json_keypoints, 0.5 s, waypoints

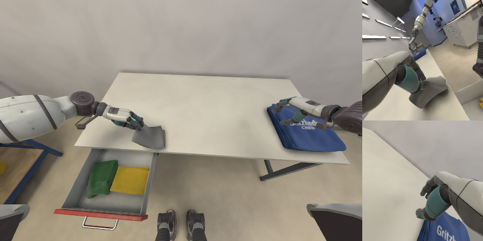R 534 -518 988, 20 5 -98, 96 20 21, 46, tips 22 25 153, 30 91 154, 6 91 154. L 487 230 945, -2 -42 -91, 5 91 -42, 1, tips 19 -47 153, 26 -69 155, 5 -67 155. Base. Head 0 55. Camera 154 0 1488, 57 0 -82, 0 -100 0
{"right": {"points": [509.8, -523.9, 1105.5, 502.5, -524.7, 981.3, 565.8, -511.6, 995.0], "thumb": [21.5, 24.7, 153.1], "index": [29.8, 91.2, 154.5], "middle": [5.8, 91.1, 154.3]}, "left": {"points": [488.9, 280.3, 1054.2, 487.5, 239.3, 941.0, 486.4, 220.0, 950.0], "thumb": [19.4, -46.6, 153.0], "index": [26.1, -69.5, 154.8], "middle": [5.2, -67.4, 155.0]}, "base": [0.0, 0.0, 0.000], "head": [0.001, 0.959]}

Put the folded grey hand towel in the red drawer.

{"right": {"points": [509.9, -524.0, 1105.0, 502.3, -524.9, 980.8, 566.0, -511.7, 994.6], "thumb": [21.2, 24.0, 153.4], "index": [29.8, 91.1, 154.5], "middle": [5.8, 91.6, 154.6]}, "left": {"points": [466.0, 385.7, 977.0, 463.9, 338.0, 866.5, 462.7, 320.4, 875.9], "thumb": [26.2, -82.8, 136.8], "index": [29.1, -44.2, 143.4], "middle": [6.6, -54.5, 148.2]}, "base": [0.1, 0.2, 0.000]}
